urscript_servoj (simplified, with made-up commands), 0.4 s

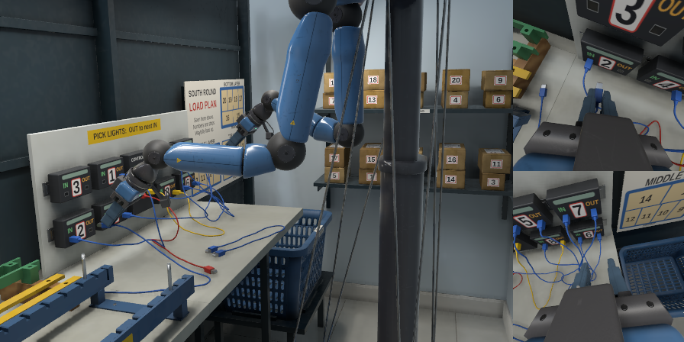R joints 18 -9 124 13 -72 -17, 505 -304 248, 70 0 -71, -1 -100 0, 34. L joints 16 5 91 5 -56 -8, 594 346 137, 64 11 -76, 16 -99 0, 15. Torso joints 826. Base. Camera -189 1410 495, 33 -93 -19, -94 -33 -3
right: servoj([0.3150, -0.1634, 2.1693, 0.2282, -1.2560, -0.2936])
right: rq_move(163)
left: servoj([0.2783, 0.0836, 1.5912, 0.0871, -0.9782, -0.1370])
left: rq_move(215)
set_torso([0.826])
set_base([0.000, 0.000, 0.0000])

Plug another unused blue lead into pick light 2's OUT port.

right: servoj([0.3156, -0.1633, 2.1690, 0.2291, -1.2559, -0.2943])
left: servoj([0.2350, 0.1486, 1.4114, 0.1997, -0.8868, -0.3108])
left: rq_move(255)
set_base([0.000, 0.000, 0.0001])
